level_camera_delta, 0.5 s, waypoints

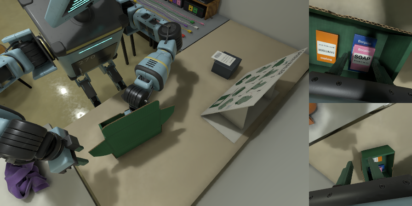R -250 521 156, 17 98 13, -52 -2 86, 40. L -80 672 341, -1 100 0, 85 1 52, 65. Base. Camera 714, -3 83 56, 100 3 0

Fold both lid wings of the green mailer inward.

R500499500 L545411519486537504497 B500500500
